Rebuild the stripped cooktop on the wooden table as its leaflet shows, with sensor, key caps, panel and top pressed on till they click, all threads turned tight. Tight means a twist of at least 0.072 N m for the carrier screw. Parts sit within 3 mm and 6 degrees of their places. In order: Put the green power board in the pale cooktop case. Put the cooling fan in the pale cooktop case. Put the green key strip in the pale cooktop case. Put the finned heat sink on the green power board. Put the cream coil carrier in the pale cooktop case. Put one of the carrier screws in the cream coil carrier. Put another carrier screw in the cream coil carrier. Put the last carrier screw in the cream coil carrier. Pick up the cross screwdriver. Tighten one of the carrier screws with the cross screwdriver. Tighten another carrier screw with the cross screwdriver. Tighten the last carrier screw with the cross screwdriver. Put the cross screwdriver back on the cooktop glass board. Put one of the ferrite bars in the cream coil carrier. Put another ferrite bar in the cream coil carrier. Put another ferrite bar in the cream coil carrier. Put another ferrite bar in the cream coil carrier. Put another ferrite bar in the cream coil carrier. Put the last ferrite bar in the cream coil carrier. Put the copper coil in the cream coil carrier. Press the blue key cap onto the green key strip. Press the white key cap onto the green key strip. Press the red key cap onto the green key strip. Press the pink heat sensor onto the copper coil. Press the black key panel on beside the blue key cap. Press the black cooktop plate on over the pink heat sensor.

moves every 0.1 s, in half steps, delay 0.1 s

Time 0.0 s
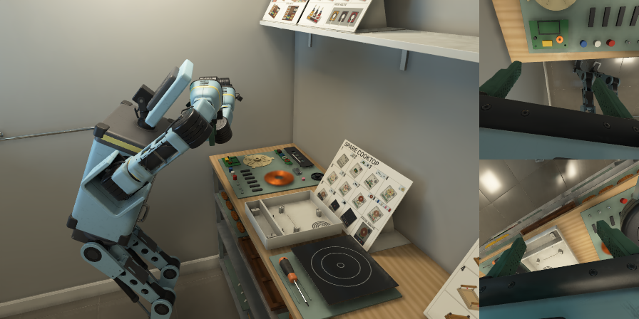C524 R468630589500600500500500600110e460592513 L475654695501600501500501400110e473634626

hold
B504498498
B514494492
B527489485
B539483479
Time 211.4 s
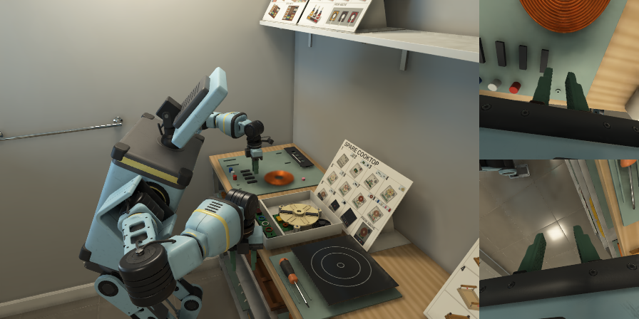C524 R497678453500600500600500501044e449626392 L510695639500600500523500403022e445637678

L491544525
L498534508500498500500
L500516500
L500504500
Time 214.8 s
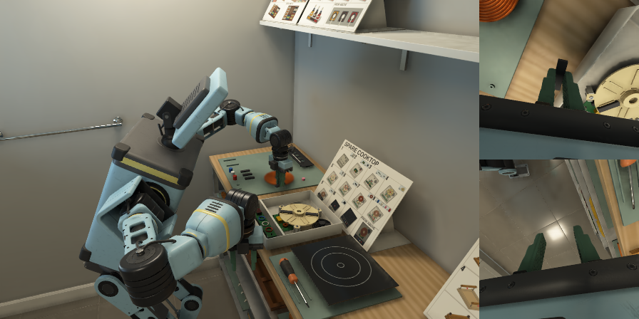C524 R497678453500600500600500501044e449626392 L539693600499600501556501417013e486623653

L559500417500482498500
L559500419500484498500
L557504421500484498500e547504415
L554508427500484498500e539504416
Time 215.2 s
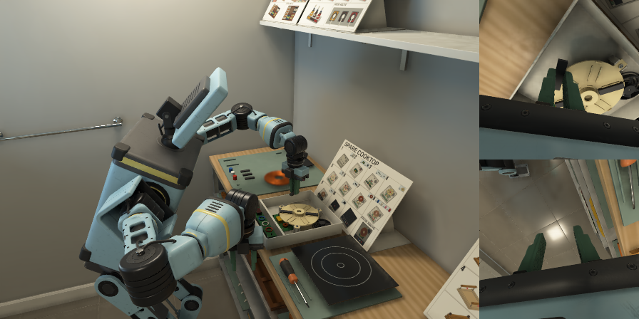C524 R497678453500600500600500501044e449626392 L552693582499600501566501425013e500624635

L541520444500488500500
L522532471
L509530490498498498500
hold
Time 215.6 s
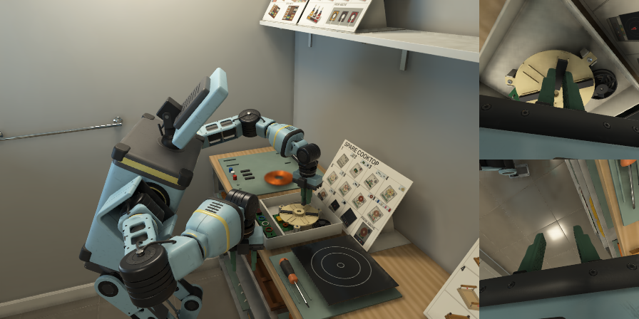C524 R497678453500600500600500501044e449626392 L561698569499600502573502431013e506627621

hold
hold
hold
L500510500502500502500
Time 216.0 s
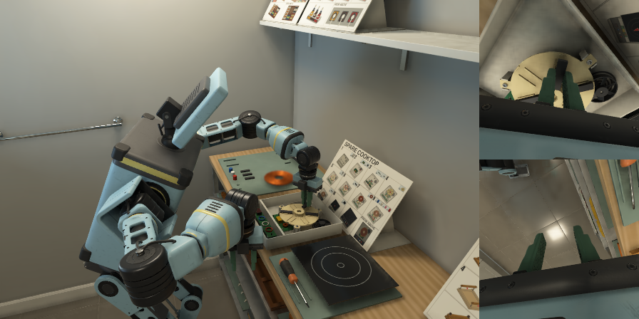C524 R497678453500600500600500501044e449626392 L561699569500600501573500432013e507628621

L498518500
L498518500500500502500
L500512500
L500508500
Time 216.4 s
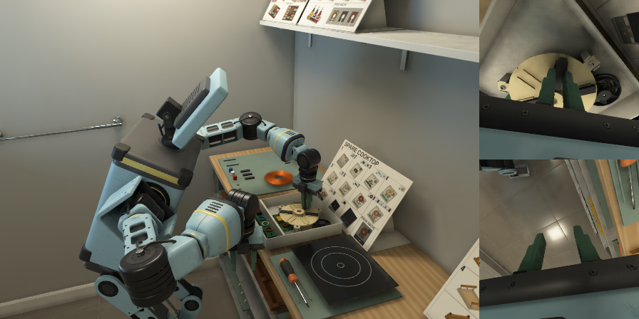C524 R497678453500600500600500501044e449626392 L561702569499600502573502432013e507629620

hold
hold
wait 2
L500500500500500500510
L500500500500500500509
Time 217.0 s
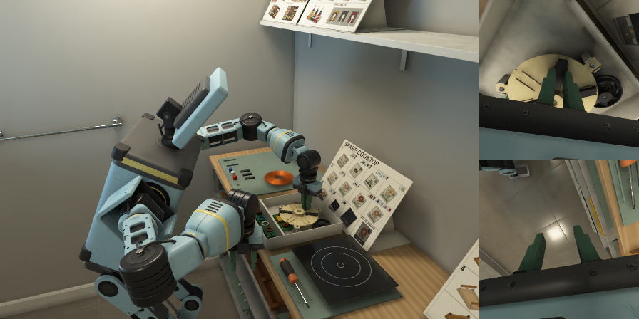C524 R497678453500600500600500501044e449626392 L561703569499600501573502432013e507630620

hold
hold
L500486502
L498462504
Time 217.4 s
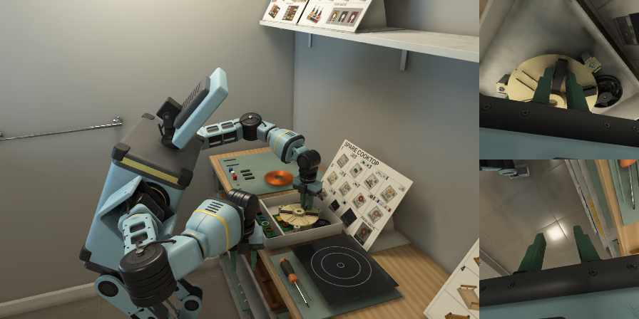C524 R497678453500600500600500501044e449626392 L561703569499600501573502432022e507630620

L489452521500504500500
L471462552500508500500e475468555
L455478578500510500500
L451490587500512500500
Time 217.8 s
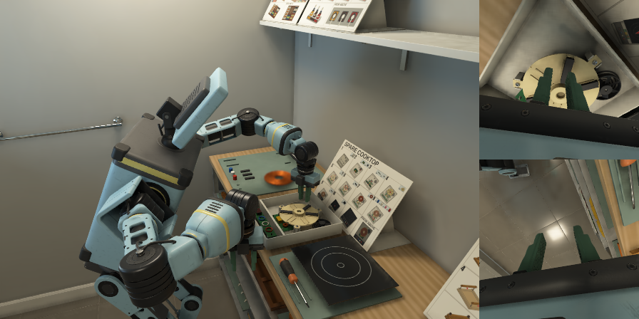C524 R497678453500600500600500501044e449626392 L558695575499600501571502430022e504625627

L449498589500514502500
L449500591500514502500
L449500591500514500500e439500577
L449500591500514500500
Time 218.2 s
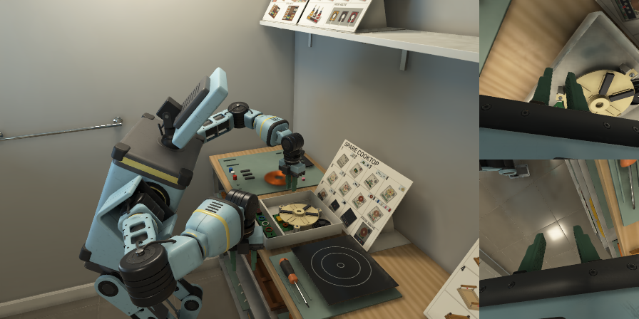C524 R497678453500600500600500501044e449626392 L546694594499600501564501423022e492624646

L447500589500512500500
L449500591502512502500
L449500591500514502500
L449500589500514500500e419518553
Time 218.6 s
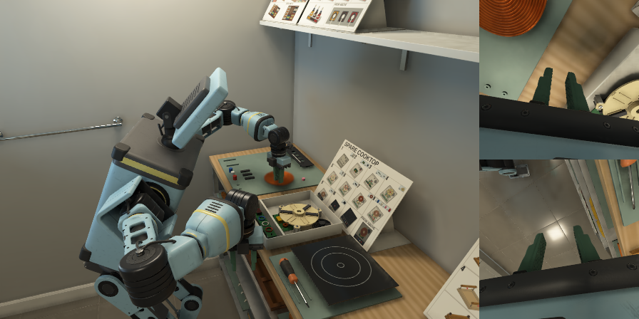C524 R497678453500600500600500501044e449626392 L535694615499600501555501417022e476626662

L449500591500514500500e417520547
L449500591500512500500e415526541
L449500589500512500500
L449500589502514502500
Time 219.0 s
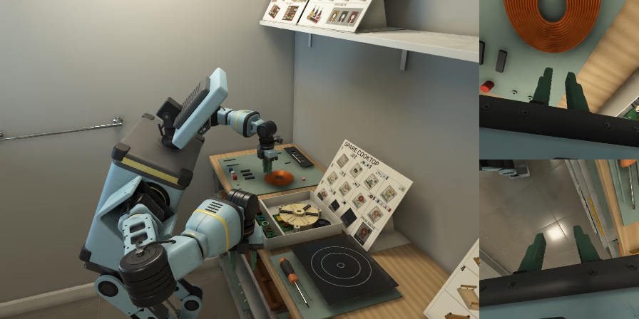C524 R497678453500600500600500501044e449626392 L523694635500600500546500411022e457632674

L449500591502514502500
L449500591502512500500
L449500589500512500500
L447500591500514500500
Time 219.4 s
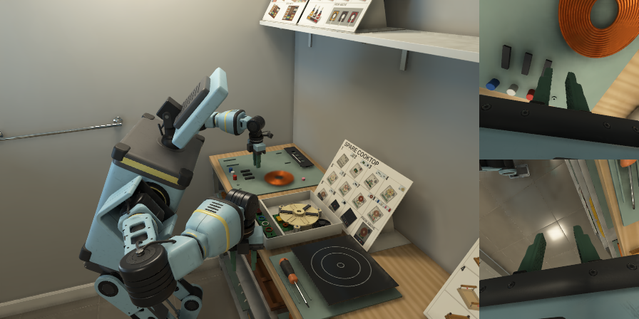C524 R497678453500600500600500501044e449626392 L512694654500600500537500407022e439640679

L451508583502512500500
L460524568502510500500e454528497
L473538549e472526496
L489544525500504502500
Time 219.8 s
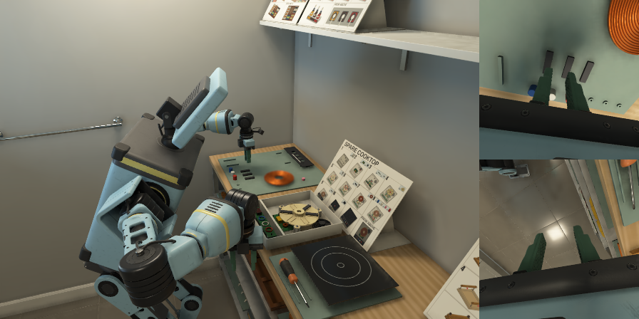C524 R497678453500600500600500501044e449626392 L501696672500600500528500404022e425647679

L495536510
L498518502
hold
hold
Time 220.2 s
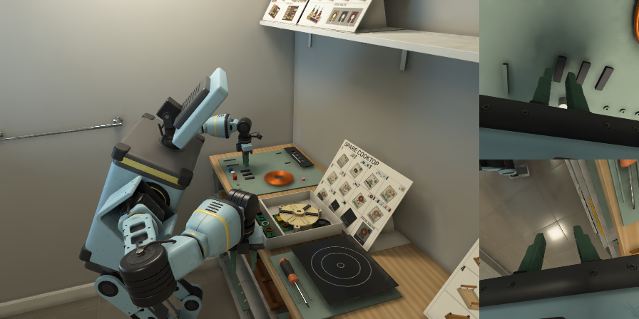C524 R497678453500600500600500501044e449626392 L500703676499600500526500403022e423649679

L496516496500498498503
L494532494500496498500
L494536498
L498530500
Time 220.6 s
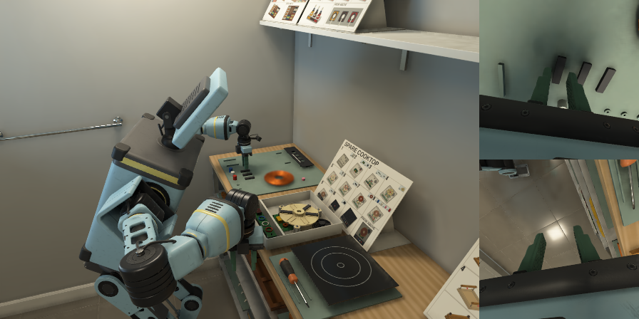C524 R497678453500600500600500501044e449626392 L499707675500600500528500404025e422650679

L500518500
hold
hold
hold
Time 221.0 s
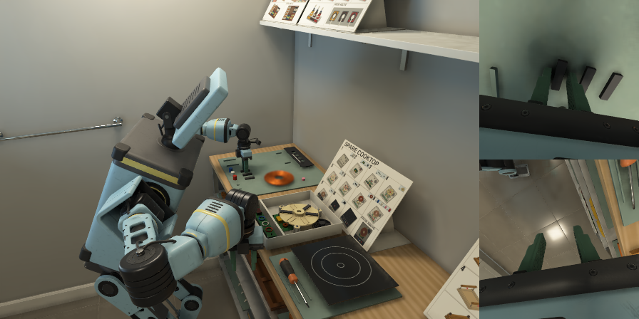C524 R497678453500600500600500501044e449626392 L499711675500600500528500404025e422650679

L500500500500500500475
hold
hold
hold
L500486500
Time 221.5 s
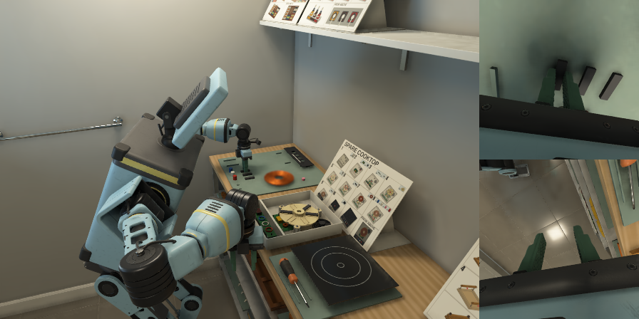C524 R497678453500600500600500501044e449626392 L499711675500600500528500404013e422650679

L500460500
L503438490
L507426476500498500500
L517436455500494500500
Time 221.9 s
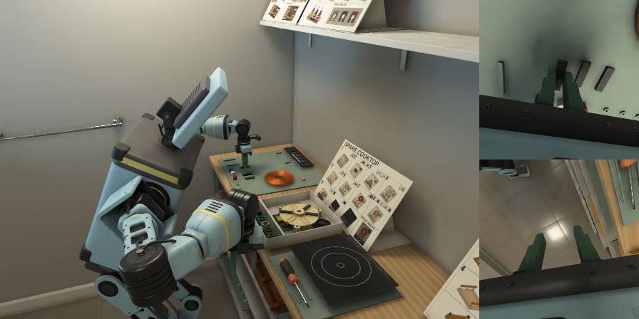C524 R497678453500600500600500501044e449626392 L499703674500600500528500404013e421649679

L528462427500490500500
L535482408500488500500
L536494400500488500500
L536500400498488500500
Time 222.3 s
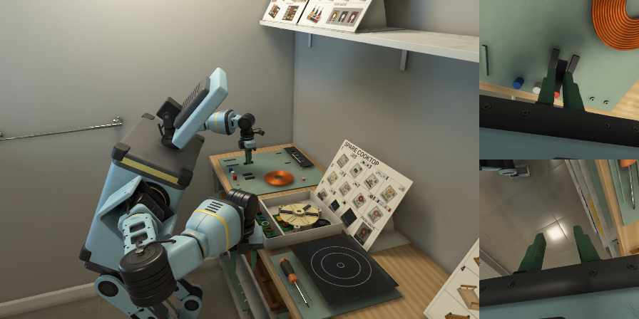C524 R497678453500600500600500501044e449626392 L504693660501600501534501406013e430644679

L536500400498488500500
Re500500502 L536500400498488500500e579460484
L536500402498488500500e581456479
L536498402498488500500e586458471
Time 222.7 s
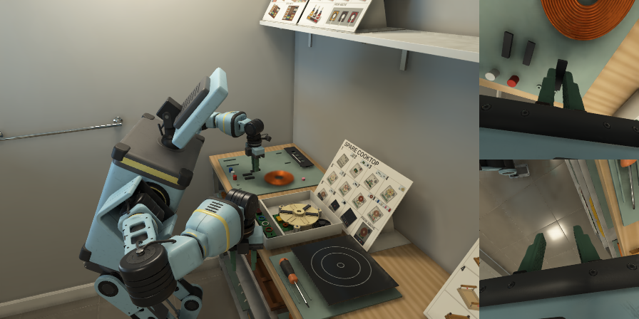C524 R497678453500600500600500501044e449626392 L512693637500600501543501410013e446637677

L536502400500488500500e590464463
L536500400500488498500e589466455
L536500402498488500500e585468449
L536500402498488500500e583474443
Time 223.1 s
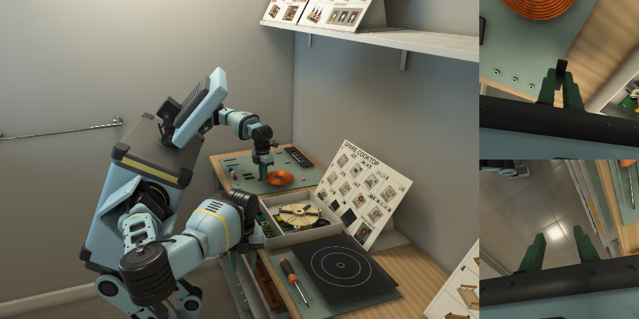C524 R497678453500600500600500501044e449626392 L520693615500600501551501414013e466628669

L536498402498488500500e580478436
L536500400498488500500e576480430
L536500402500488498500e570482426
L536498400500488498500e567486420
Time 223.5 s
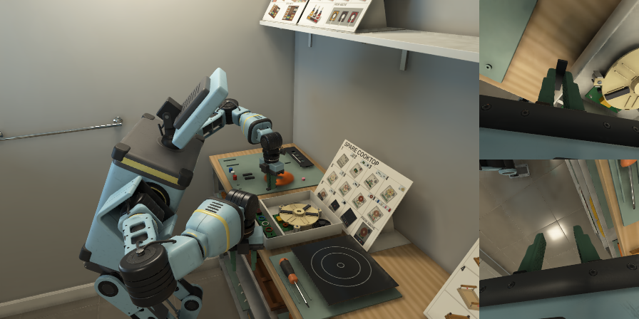C524 R497678453500600500600500501044e449626392 L528694594499600501559501420013e484623655

L536500402500488500500e561492417
L536502402498488500500e555498415
L536498400498488498500e549498411
L533504406500488500500e543506412
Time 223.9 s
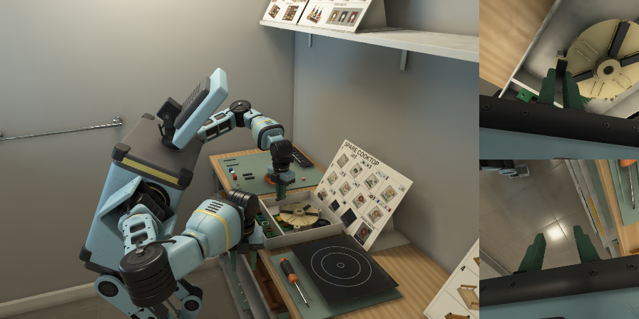C524 R497678453500600500600500501044e449626392 L536693572500600501567501426013e498620636

L533506410500490500500e535508416
L524520431500492500500e526514433
L512532463e514518463
L505530488498498498500e507516488
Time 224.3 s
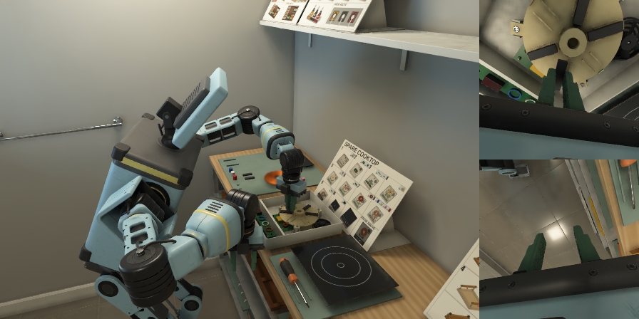C524 R497678453500600500600500501044e449626392 L543695553499600501573501431013e507622617

L502514498e502504496
L500506500500500500500e500504502
L500500500e500500500
hold
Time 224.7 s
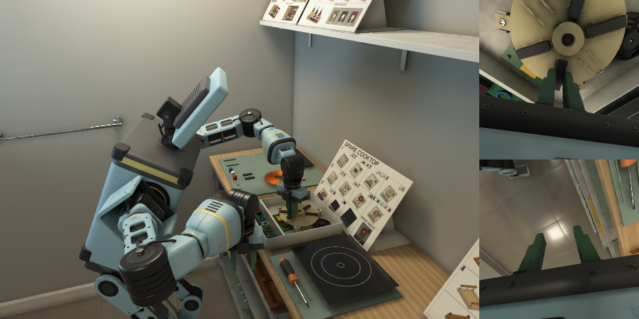C524 R497678453500600500600500501044e449626392 L543700551500600501573500432013e507625616

hold
L500506500498500502500
L502514500498500504500
L502518502498500504500
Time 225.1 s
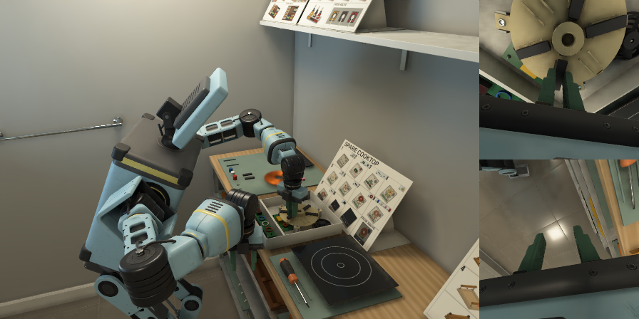C524 R497678453500600500600500501044e449626392 L543700551500600500573501432013e507625616

L500516500
hold
hold
hold
